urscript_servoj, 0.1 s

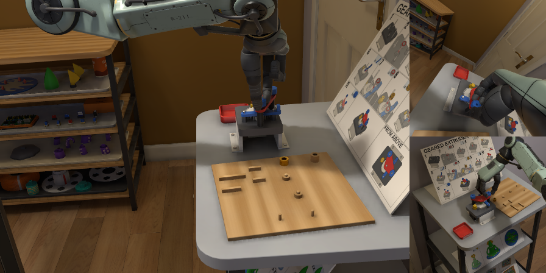R joints 31 11 87 37 -95 -85, 520 -121 124, 1 0 -100, 53 85 0, 15, tips 21 39 148, 31 73 149, 8 73 149, -13 52 68. Torso joints 825. Camera 193 -927 483, 22 86 -45, 96 -28 -7
servoj([0.5413, 0.1851, 1.5170, 0.6474, -1.6571, -1.4804])
rq_move(222)
set_thumb([0.021, 0.039, 0.148])
set_index([0.031, 0.073, 0.149])
set_middle([0.008, 0.073, 0.149])
set_ring([-0.013, 0.052, 0.068])
set_torso([0.825])

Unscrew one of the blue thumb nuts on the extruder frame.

servoj([0.5133, 0.3092, 1.3423, 0.6327, -1.8339, -1.7843])
rq_move(254)
set_thumb([0.021, 0.060, 0.141])
set_index([0.029, 0.063, 0.146])
set_middle([0.007, 0.063, 0.145])
